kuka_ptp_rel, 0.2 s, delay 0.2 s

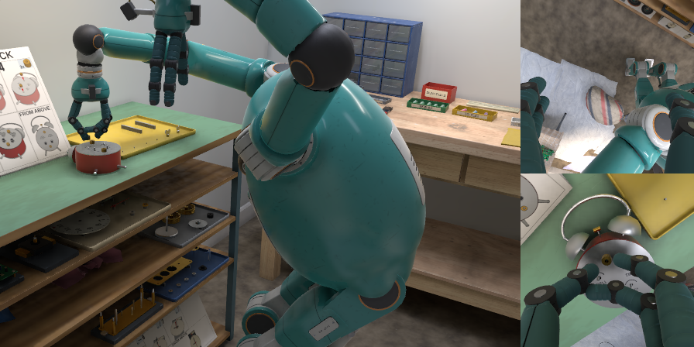R joints 121 50 -66 85 96 -102 -144, 562 -85 82, 0 0 -100, -89 -45 0, 1, tips 0 -18 146, 12 15 147, -12 -14 124. L joints 78 145 -8 107 -31 115 -63, 248 363 328, 0 0 -100, 0 -100 0, 126, tips 0 75 145, 12 -74 147, -12 -74 147. Torso joints 327. Base. Camera 14 1334 559, 8 -93 -36, -99 -11 6

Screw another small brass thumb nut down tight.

R: PTP_REL {A1 -0.54, A2 -0.09, A3 -0.08, A4 0.17, A5 -0.43, A6 0.43, A7 -1.34}
R: GRIP(0.0)
